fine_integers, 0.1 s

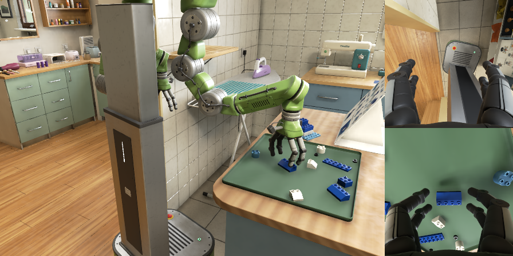R 177 -538 52, 0 0 -100, 31 95 0, 74, tips 19 -45 147, 18 45 146, -18 45 147, -18 -45 147. L 192 199 78, 0 0 -100, 18 -98 0, 126, tips 18 74 147, 18 -74 147, -18 -74 147, -18 74 147. Base. Camera -705 -986 549, 63 68 -38, 73 -69 -1
17701,-53803,5175,-4861,-30997,15,7405,1877,-4512,14676,1842,4493,14647,-1842,4526,14652,-1842,-4520,14714,19221,19938,7824,-31246,-2769,-27,12610,1842,7400,14658,1842,-7407,14654,-1842,-7407,14654,-1842,7407,14654,0,0,0

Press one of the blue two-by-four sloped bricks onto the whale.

17694,-53721,4426,-4862,-31000,10,7371,1878,-4510,14670,1842,4512,14676,-1842,4549,14681,-1842,-4556,14714,19213,19954,7820,-31247,-2768,-26,12610,1842,7400,14658,1842,-7407,14654,-1842,-7407,14654,-1842,7407,14654,-6,8,1
